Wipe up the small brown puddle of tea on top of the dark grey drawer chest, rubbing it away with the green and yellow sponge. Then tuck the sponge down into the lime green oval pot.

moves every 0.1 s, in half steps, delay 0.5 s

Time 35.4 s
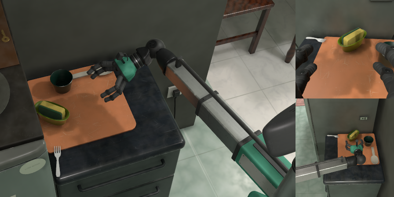C554 R478847518419539456453500588100t518442647i518558647m482558647r482442646e542823525

hold
hold
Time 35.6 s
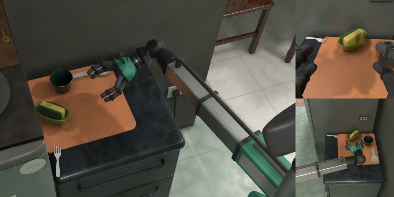C554 R478847518419539456453500588100t518442647i518558647m482558647r482442646e542823525

hold
hold
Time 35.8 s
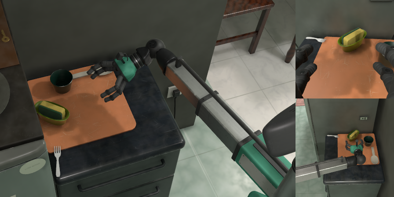C554 R478847518419539456453500588100t518442647i518558647m482558647r482442646e542823525

done
